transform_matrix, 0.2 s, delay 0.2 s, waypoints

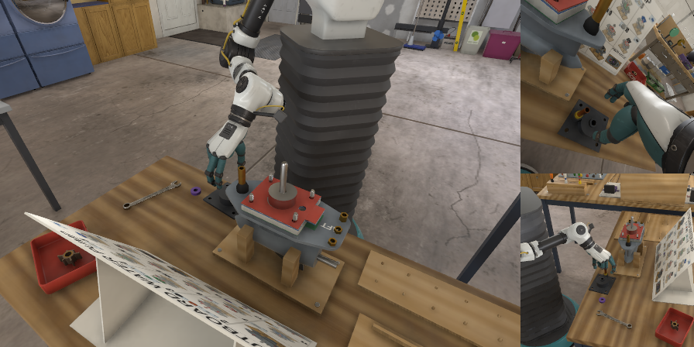R 293 -405 100, -1 -4 -100, 63 -78 2, 73, tips 15 3 125, 24 91 126, 6 90 125, -10 40 66, -22 39 60. Base. Camera 891 -458 562, -77 18 -61, 21 98 1
matrix: 0.776 0.631 -0.011 0.293 0.630 -0.775 -0.039 -0.405 -0.033 0.023 -0.999 0.100; gripper: 0.073; thumb: 0.015 0.003 0.125; index: 0.024 0.091 0.126; middle: 0.006 0.090 0.125; ring: -0.010 0.040 0.066; little: -0.022 0.039 0.060
base: 0.000 0.000 0.000

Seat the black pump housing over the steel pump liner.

matrix: 0.776 0.630 0.000 0.278 0.630 -0.776 -0.002 -0.405 -0.001 0.002 -1.000 0.077; little: -0.021 0.039 0.059
